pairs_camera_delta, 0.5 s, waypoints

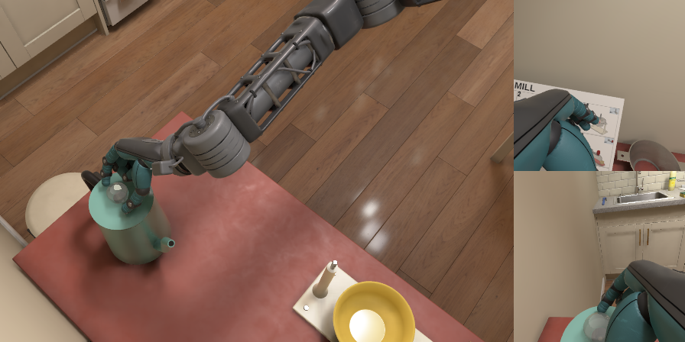R -228 35 792, -50 73 47, -64 -68 37, 30, tips 15 15 124, 15 77 125, 6 44 71, -10 41 63. L 323 273 516, -62 15 77, 32 -84 43, 96, tips 15 12 123, 21 -106 124, 4 -106 125, -13 -107 122. Camera 915, 2 -47 -88

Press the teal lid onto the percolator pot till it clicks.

R: position x=+18 y=-29 z=-23 grip=+1 thumb thumb_x=-1 thumb_y=+0 thumb_z=+0 index index_x=+0 index_y=+0 index_z=+0 middle middle_x=+0 middle_y=+0 middle_z=+3 ring ring_x=+0 ring_y=-1 ring_z=+3 | L: position x=+0 y=+0 z=+0
